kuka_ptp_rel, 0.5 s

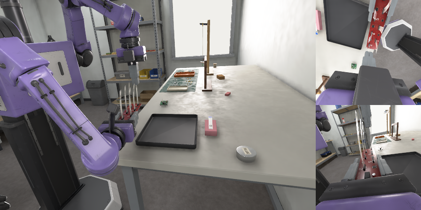R joints 112 0 4 80 115 -116 70, 497 -24 88, -26 97 0, 97 26 0, 49. L joints 160 -16 15 96 31 -72 -41, 487 77 186, 0 0 -100, -97 -26 0, 0. Torso joints 663. Camera 816 -465 330, -39 85 -37, 92 38 -9

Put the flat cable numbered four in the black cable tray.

R: GRIP(39.2)
L: PTP_REL {A1 0.69, A2 2.70, A3 1.68, A4 -1.28, A5 -2.41, A6 -2.85, A7 3.37}
